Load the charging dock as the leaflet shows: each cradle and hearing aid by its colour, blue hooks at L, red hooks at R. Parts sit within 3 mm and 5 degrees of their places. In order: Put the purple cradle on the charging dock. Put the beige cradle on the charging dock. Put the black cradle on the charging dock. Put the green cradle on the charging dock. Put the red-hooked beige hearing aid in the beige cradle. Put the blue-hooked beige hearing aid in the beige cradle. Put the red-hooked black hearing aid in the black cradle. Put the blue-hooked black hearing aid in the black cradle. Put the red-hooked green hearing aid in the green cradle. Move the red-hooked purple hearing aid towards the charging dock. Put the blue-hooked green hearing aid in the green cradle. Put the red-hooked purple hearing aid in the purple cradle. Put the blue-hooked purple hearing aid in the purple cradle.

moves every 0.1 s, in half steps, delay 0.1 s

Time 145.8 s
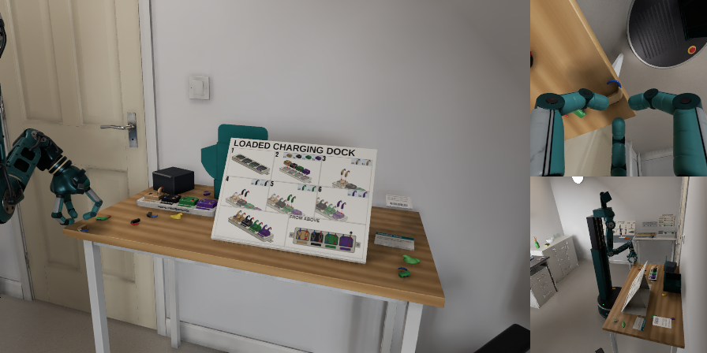C515 R368604492504600503403505475030t500477636i520512636m479512636e360565422

R502500502
R500500500500500502500
hold
hold
R500520500500502498500
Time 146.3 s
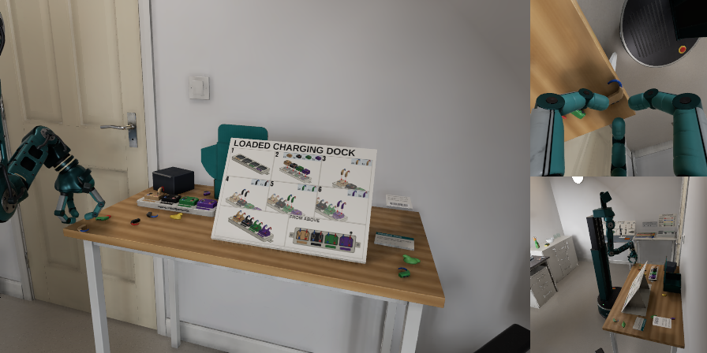C515 R369603492500600500404500473030t500477636i520512636m479512636e359565425

R500538498
R500540498498502500500
R500530500
R500516500
hold
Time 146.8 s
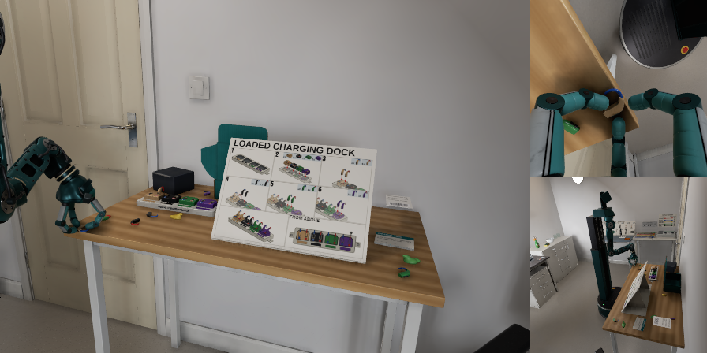C515 R369611492500600499403500475030t500477636i520512636m479512636e359565424

R500500500
hold
Rt500502500i498499500m502499500
Rt500504500i496497500m504498500
Rt500504500
Rt500504500i496497500m504498500
Rt500503500i496497500m504498500
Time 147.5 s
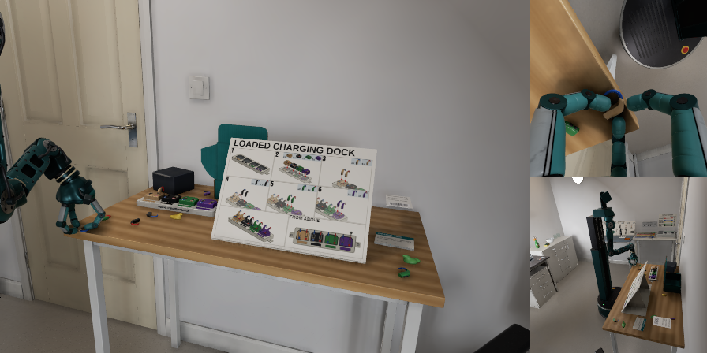C515 R369611492500600500403500475025t500479636i518510637m482511636e359565423

Rt500503500i496497500m504498500
Rt500504500i496497500m504498500
Rt500501500i498499500m500500501
Rt500500499i497498498m502499499
Rt500501498i495497496m504498497
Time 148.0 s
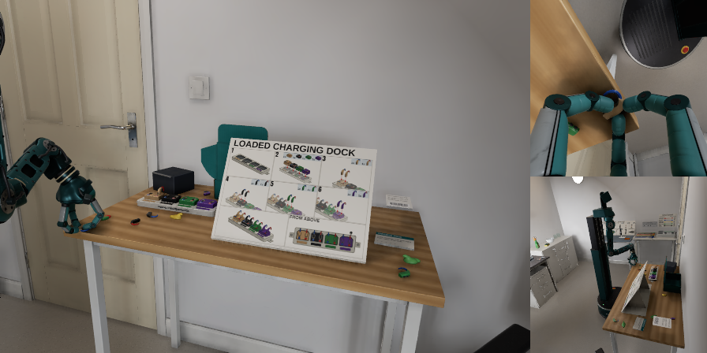C515 R369611492500600500403500475015t500484637i513508637m486508637e359565423

Rt500502498
R500494500t500502499i496498497m503498498
R500488502
R500480502t500503499i498499499
R500476500
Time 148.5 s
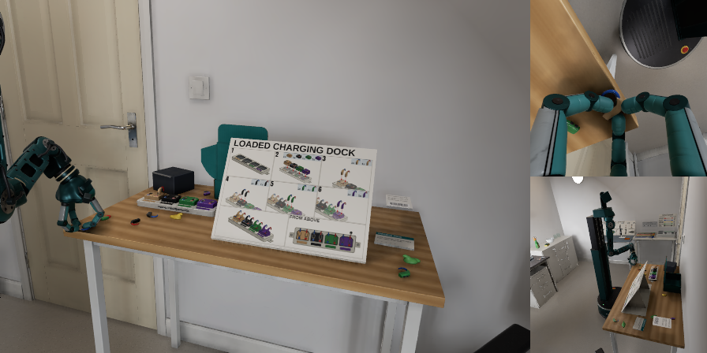C515 R369610492500600500403500475014t500483636i511507636m487508635e359565423

R499476496500504500500
R497482493500508500500m503498499
R497490495i497498498
Rt500503498
hold
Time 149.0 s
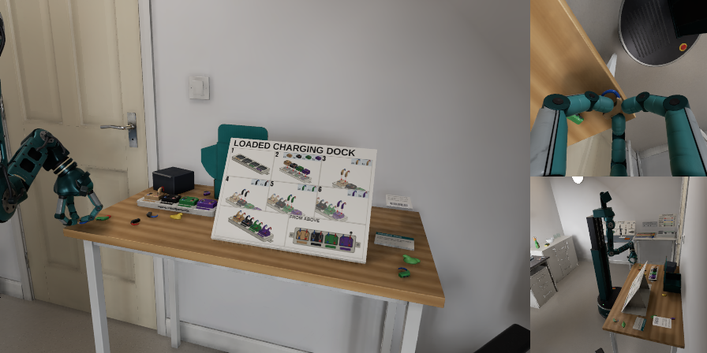C515 R368605491500600500402500478013t500483636i511507636m487507636e359565424

Rm503498498
R500500500500502500500m503497498
R500506498500508500500m503497498
R498512498500514500500m503497498
R498518498500518500500i498498498m502497498
R498520498500518500500
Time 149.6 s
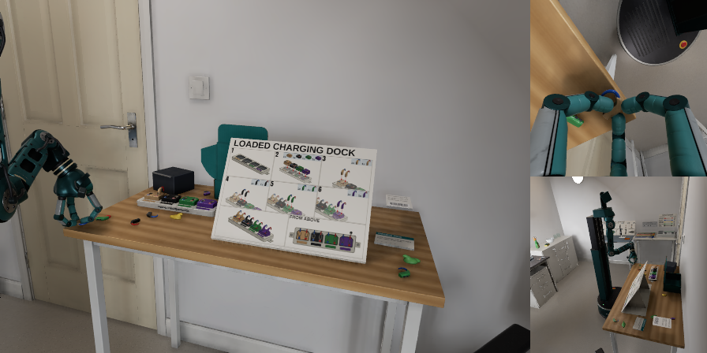C515 R368606491500600500401500484013t500483636i511507636m487507636e359565425

R498520498500512500500i498497498m502497498
R498518500i498497499m502497499
R500512500i498497499m502497499
Ri498497498m502497498
Rt500504498i498497498m502497498
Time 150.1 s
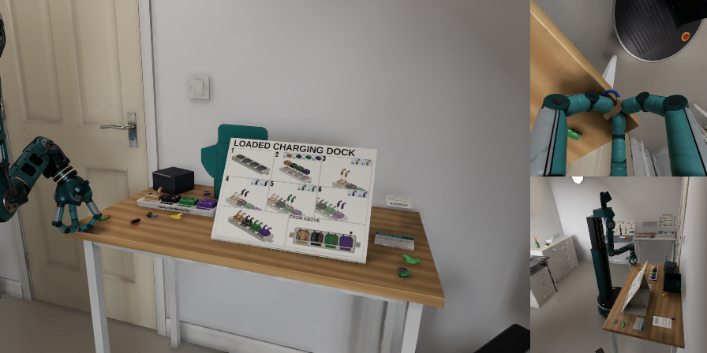C515 R368611491500600500400500492013t500483636i511506636m487507636e359565425

Ri498497498m502497498
Rt500503498i499498499m502498499
Rt500501500i500499500m501499500
Rt500499500i501500500m499500500
Rt500498500i501501500m499501500
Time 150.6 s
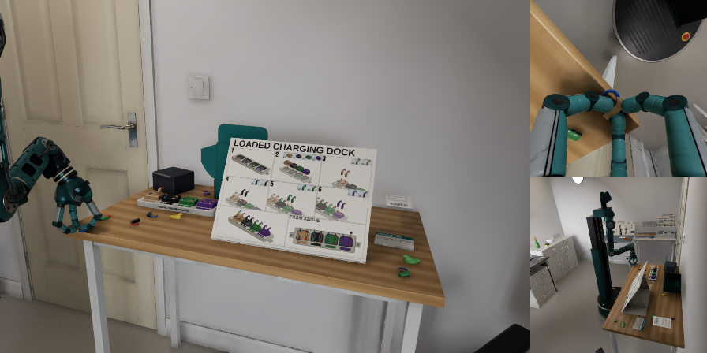C515 R368611491500600500400500492013t500483636i511506636m487507636e359565425

Rt500498500i502501500m498501500
Rt500497500i503502500m498501500
Rt500495500i506504500m495503500
Rt500497500i506504500
hold
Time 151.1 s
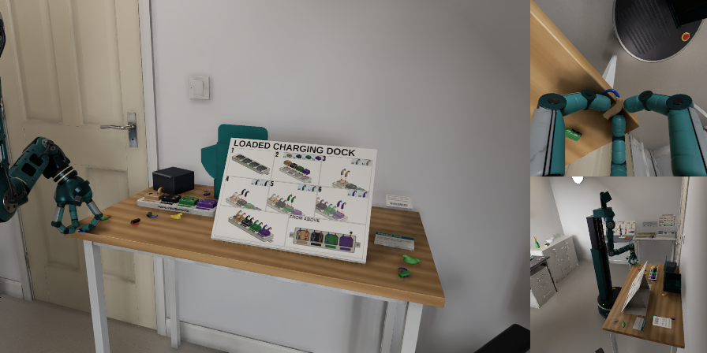C515 R368611491500600500400500492023t500478637i516509636m484509636e359565425

hold
R500498500
R500484500
R498472500503498496500
R494476497512494486500
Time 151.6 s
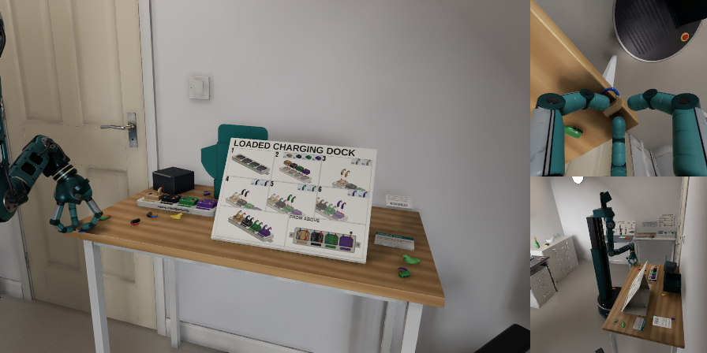C515 R368609491500600500400500492028t500478637i519511637m481511636e359565425

R491488491522488473500
R488492484533480467500
R490492484543476468500
R496496487550478475500
R501502494555480484500
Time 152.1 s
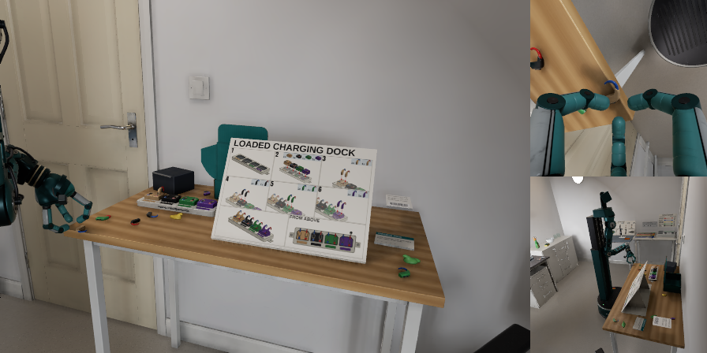C515 R366605489523593529406529482028t500478637i519511637m481511636e368563414

R505504497551484498500
R509506497543488509500
R509504497535490511500
R507504495527492510500
R505502497515494506500
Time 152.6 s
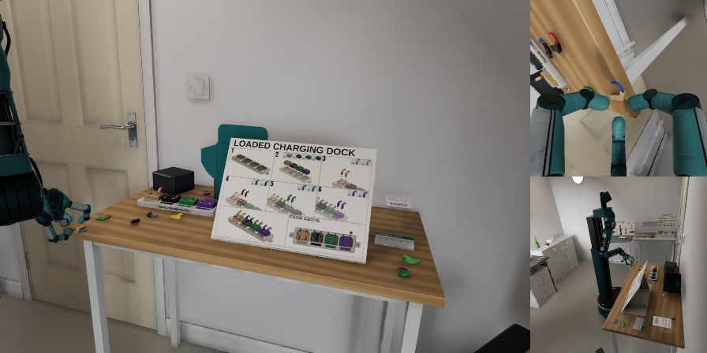C515 R367606489518573566408537484028t500478637i519511637m481511636e387556405

hold
hold
hold
R501512506500502500500t500502499i498499499m501499499
R502524512500504500500t500504498i495497498m504498498
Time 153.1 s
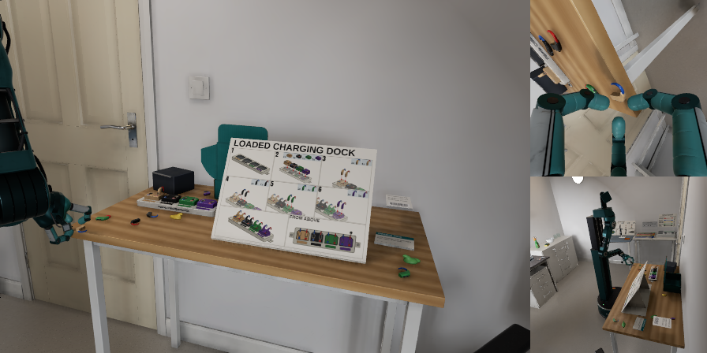C515 R368606489515571569408536484028t500478637i519511637m481511636e390554403

R504526515t500502499i499499499m501499499
R502518510t500503499i497498498m503498499
R501510506t500499501i501501501m499501501
hold
hold
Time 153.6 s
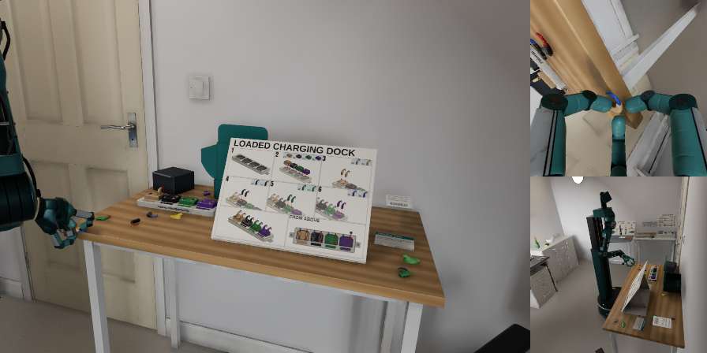C515 R368611491517571569408536486021t500481635i516509635m484509635e385556403

Rm499500501
Rt500503500i498499500m502499500
Rt500505500i496498500m504498500
Rm504498500
Rt500504500i496498500m504498500
Rt500504500i496498500m504498500
Rt500499500i496498500m499500500
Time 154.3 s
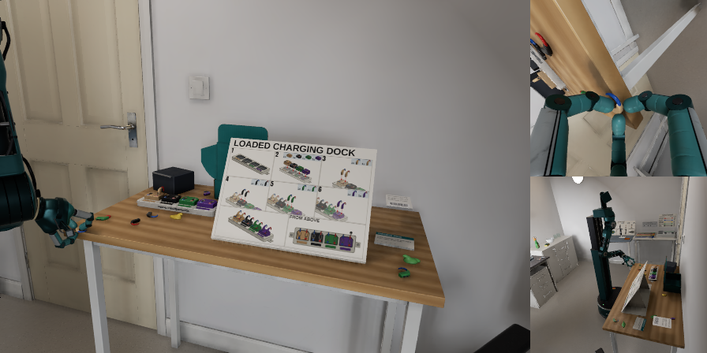C515 R368611491517571569408536486016t500484636i514508636m486508636e385556403

Rt500500499i499500499m501499499
Rt500502498i497499498m504498497
Rt500504498i497498497m505497497
R500496500t500502499i499499499m502499499
R500492500
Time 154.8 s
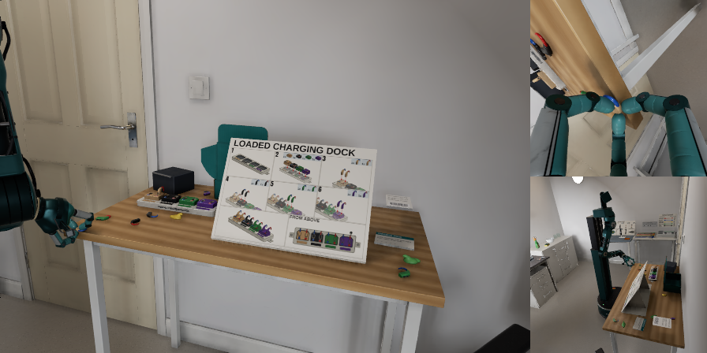C515 R368611491517571569408536486012t500485636i511506636m487507635e385556403

R500490500t500502499i498499499m502499499
R500488502t500501499i499499499m501500500
R496482512t500502499i498499499
R495474521
R491468533503506505500m501500500
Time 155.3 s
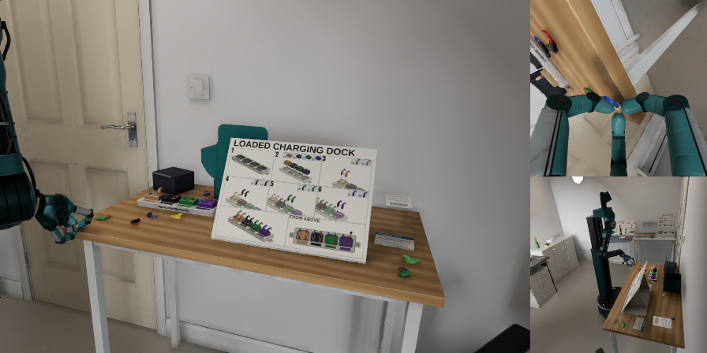C515 R368608492517571569408536486011t500486636i511506636m488507635e384556402

R492464541506514511500
R498468540513530520500
R505474537520544529500
R509478536527552534500t500502499i497498498m502499499
R511480534531552537500
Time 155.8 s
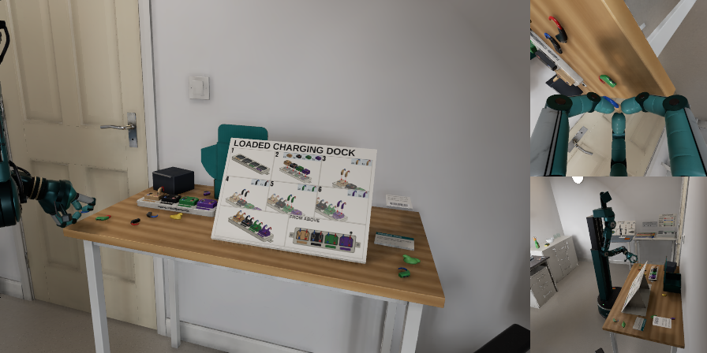C515 R368600502521567571403522508010t500486636i511506636m489507635e374560407

R513484534533552537500t500503499m503499499
R513486534535552538500t500503498i496498498m503499498
R515486535537552536500m503499498
R515488533537550536500t500503498
R517490533539550534500
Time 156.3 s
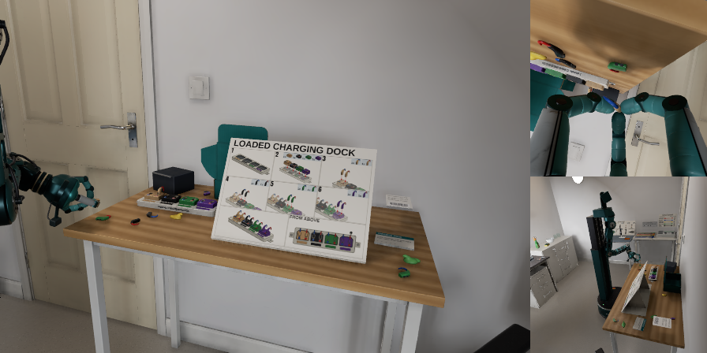C515 R372595511537552577417481553009t500486636i510506635m490506635e365564417

R517490533539552534500m502499499
R519490535540552532500
R519492535542550531500
R519494535542550529500
R519494533542552529500
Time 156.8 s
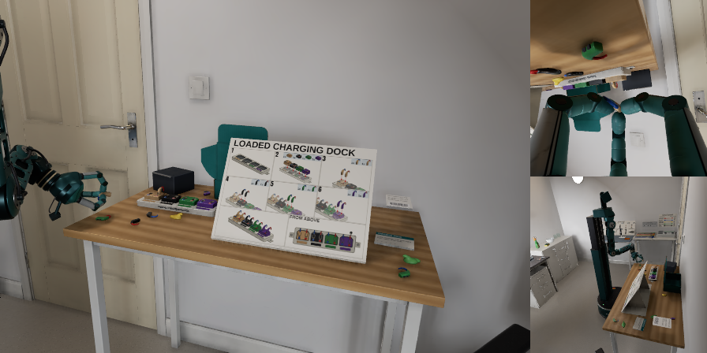C515 R377592520559538571459438567009t500486636i510506635m490506635e359565429

R521494534544552529500
R521494534544552527500
R521494534543552525500
R521494534543552525500
R521496534545552525500
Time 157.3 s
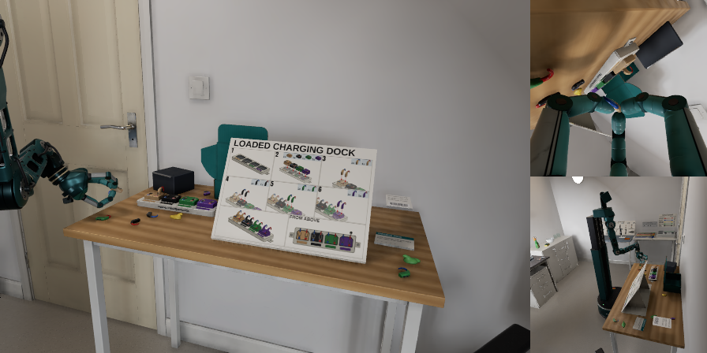C515 R383590528581529551505410543009t500486636i510506635m490506635e355564443

R522496532545552525500
R522496532543554525500i497497497m502500499
R520496531543554525500
R520496531543554525500t500504497i496497497m502500499
R522496530541554524500
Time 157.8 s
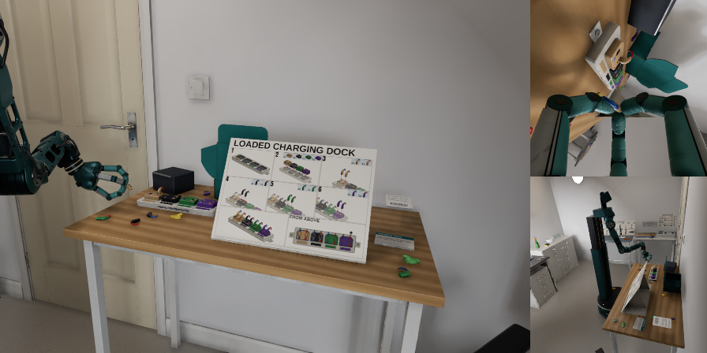C515 R390589536592533520535407494009t500486636i510506635m490506635e354561459

R522496530541554524500i497497498m502500500
R520498529541554524500i497497498m502500500
R520498529539556524500i497497498m502500500
R522498528539556524500i497497497m502500499
R522498528539556524500i497496498m502500499
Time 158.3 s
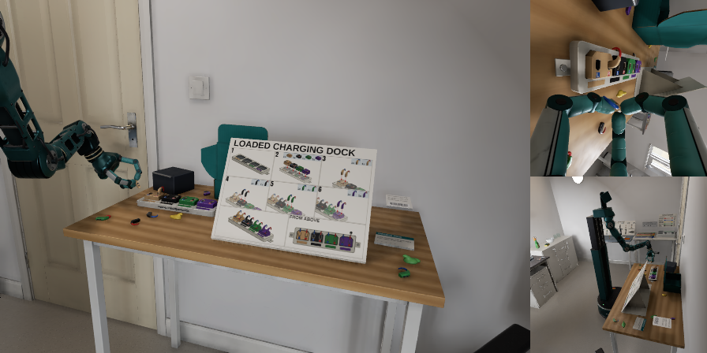C515 R395589543585551489536427442008t500486636i510506635m490506635e356554474

R522498528537558524500i497496498m502500499
R520498527535556523500i497496498m502500499
R518500527531552521500i497496497m502500499
R517502523528546518500i497496497m502500499
R515502520524538516500i497496497m501500499
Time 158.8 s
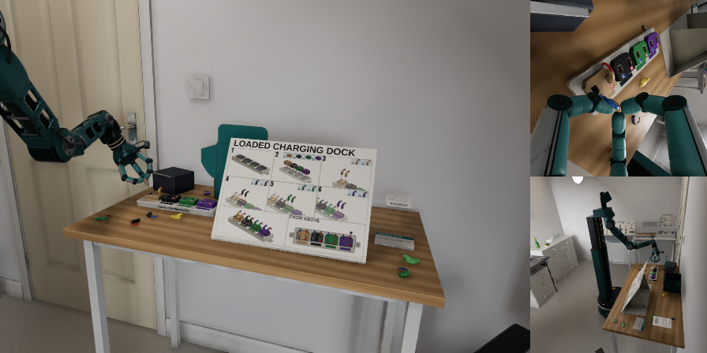C515 R400590550561573471508457410008t500486636i510506635m490506635e362546485

R512508514517528511500t500503498i497497498m501501500
R507514509511518506500t500502498i498497498m500501500
R502512502506508503500i498497498m500501500
Ri498497499m500501500
R500500500i498497499m501501500
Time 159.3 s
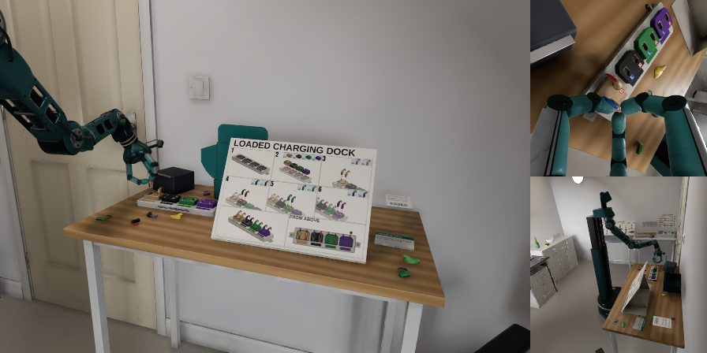C515 R402592553548582469490470405009t500486636i510506635m489506635e365543489

R500500500500500500500t500502499i499498499m500501500
Ri499498499m500501500
Ri499498499
R500510500499498504500i499498499m501500499
R500522500499494506500
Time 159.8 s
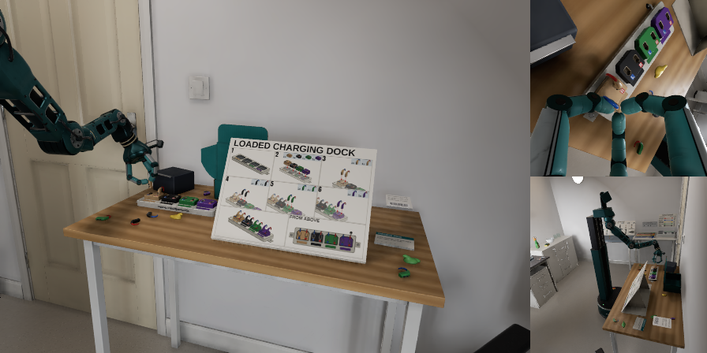C515 R402592553547582469490470405009t500486636i510506636m489506635e365543489

R502524500499494506500
R502520500
R502512500500500502500
R500510500500500502500i498497499
R500506500i498497499
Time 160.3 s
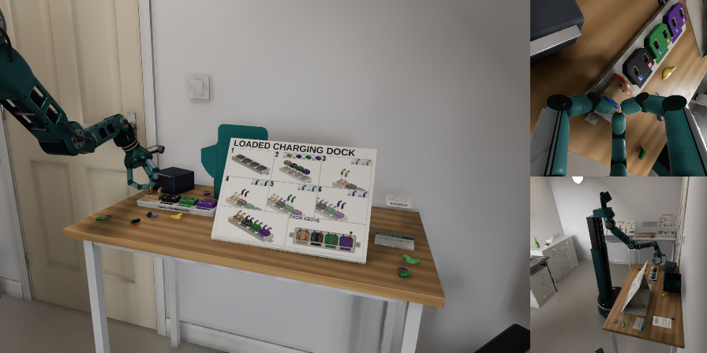C515 R402597553545584470494469405009t500486636i511506636m489506635e366543489

R500508500i498497498
R500508500i498498498
R500506500
Ri499498499
Ri498498499
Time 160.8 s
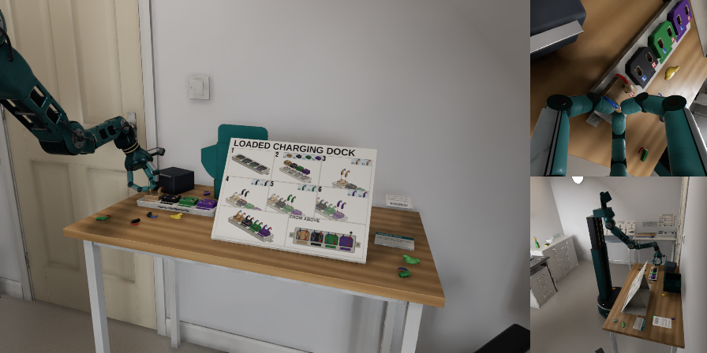C515 R402599553544584470494469405009t500486636i510506636m489506635e366543489

Ri498498499
Ri498498499
R500502500i499498499
R500502502498498500500t500501500i500499500
R500502502496496501500t500499500i501500500m499500500
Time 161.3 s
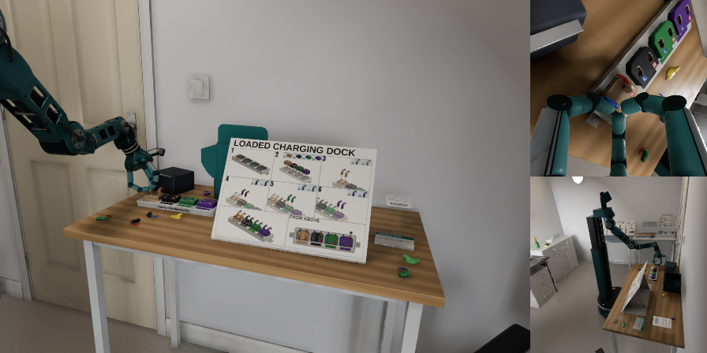C515 R402600553544584470495469405009t500486636i510506636m489506635e366543489

Rt500498500i501501500m499501500
Rt500498500i502501500m498501500
R498498502t500497500i502501500m497502500
R496494501i502501500
R493488503i503502500m498501501
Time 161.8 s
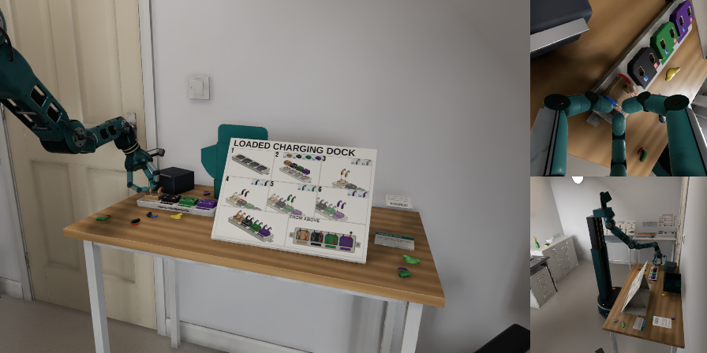C515 R402600554544584469496467406014t500484636i512507636m488507635e366542490

R493482503m498501501
R491472505
R489464504
R485462504m499501501
R484466502
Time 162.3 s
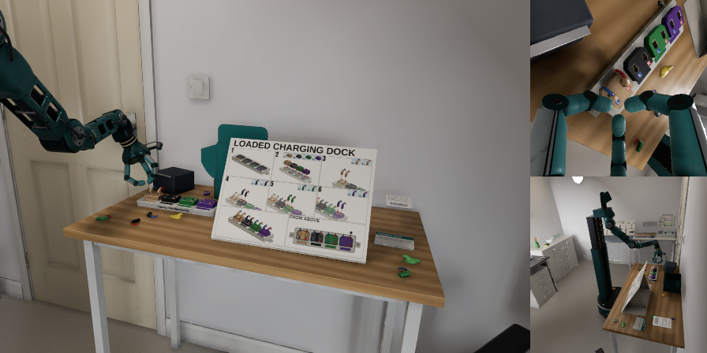C515 R400593555544584469496467406019t500482636i515509636m485509636e366542490

R488480500
hold
hold
R502500500
hold
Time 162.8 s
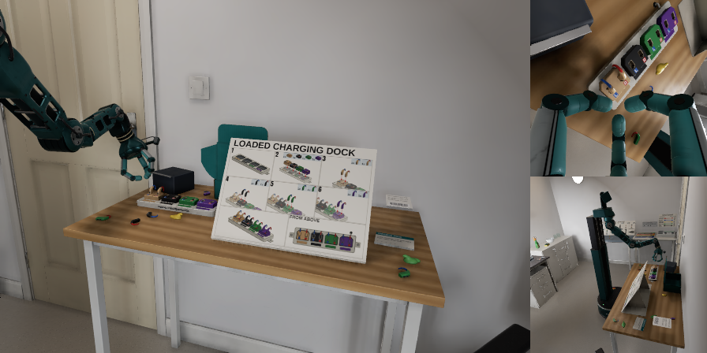C515 R398589555544584469496467406020t500482636i515509636m484509636e364541491

hold
Ri498499501
Ri504502502
Ri504502502
Ri504502502
Ri504502502
Ri504502502
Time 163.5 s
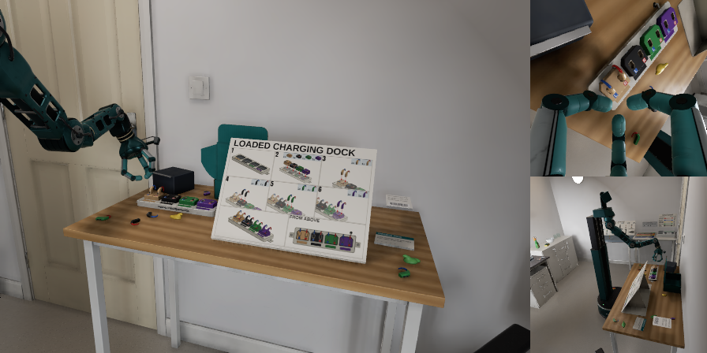C515 R398589555544584469496467406022t500482636i518511638m484509636e365541491

Ri504502502
Ri504502502
Ri504502502
Ri504502502
Ri504502502
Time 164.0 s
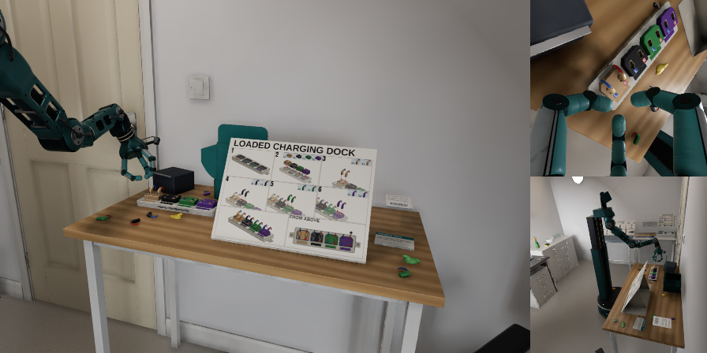C515 R398589555544584469496467406026t500482636i524514641m484509636e365541491

Ri504502502
R500500500500498498500i515509504
R500498498497488495500i515509504
R500496498493476493500i516509503
R502494498490466488500i516509501
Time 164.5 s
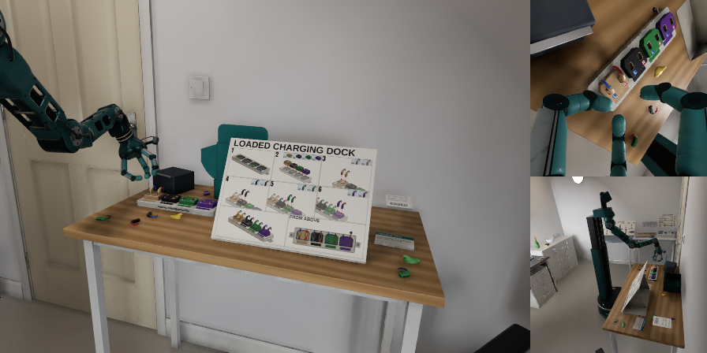C515 R398589555547583470499466406036t500482636i536521646m484509636e364542490

R504492501486456484500i516509500
R504492501483446481500i516509499
R504490501479440479500i516509498
R506490499478438474500i515509497
R506490499478436474500i512507498
